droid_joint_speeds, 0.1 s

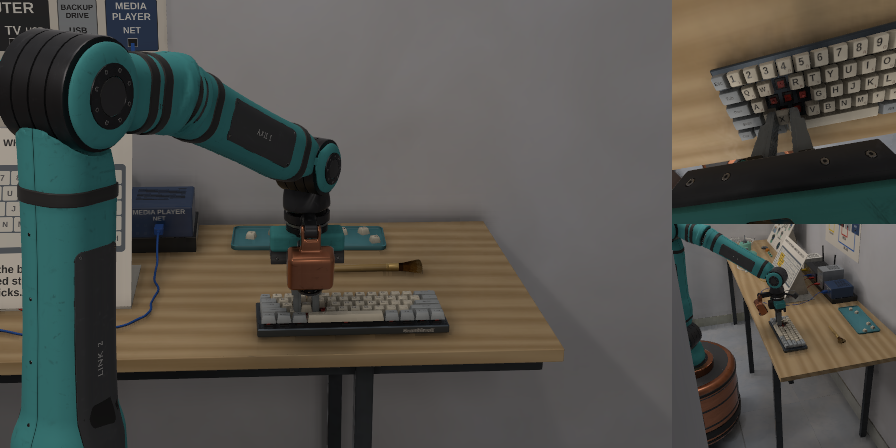R joints -15 -2 118 0 63 147, 584 139 804, 0 0 -100, 74 -67 0, 17. Base. Camera -563 -982 1486, 69 64 -33, 68 -73 1

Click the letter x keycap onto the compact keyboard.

[0.00, 0.00, 0.00, 0.00, 0.00, 0.00, 0.71, 0.000, 0.000, 0.00]
